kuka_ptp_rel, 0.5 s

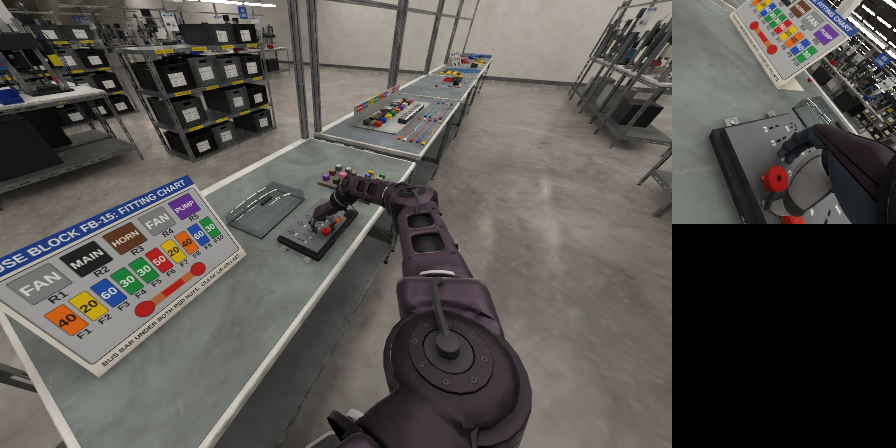R joints 71 64 -92 47 134 -53 -72, 520 -469 54, 0 0 -100, 82 58 0, 44, tips 13 10 104, 20 67 106, 5 67 105, -8 34 55, -18 33 50. Torso joints 759. Base. Head -49 41. Camera 107 -67 588, 50 -56 -66, -75 -66 0

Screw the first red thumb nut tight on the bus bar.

PTP_REL {A1 -0.10, A2 -0.25, A3 0.16, A4 -0.45, A5 0.01, A6 -0.17, A7 -0.15}
GRIP(42.3)
SET_index({index_x 0.0, index_y -2.5, index_z -0.5})
SET_middle({middle_x 0.0, middle_y -3.3, middle_z 0.1})
